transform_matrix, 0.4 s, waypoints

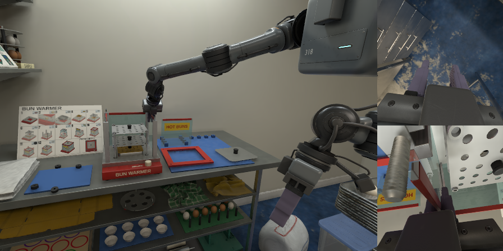R 615 -519 239, 13 -54 -83, 97 24 0, 8. L 296 224 208, 34 0 -94, -67 -70 -25, 42. Base. Camera 543 565 482, -12 -96 -25, -99 11 5
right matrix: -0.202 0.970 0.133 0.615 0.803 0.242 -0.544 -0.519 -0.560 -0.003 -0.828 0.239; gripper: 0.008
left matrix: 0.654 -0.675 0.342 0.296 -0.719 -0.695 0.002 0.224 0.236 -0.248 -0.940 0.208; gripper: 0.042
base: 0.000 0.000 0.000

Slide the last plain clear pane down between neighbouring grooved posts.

right matrix: -0.203 0.970 0.132 0.615 0.804 0.242 -0.543 -0.519 -0.559 -0.004 -0.829 0.229; gripper: 0.000
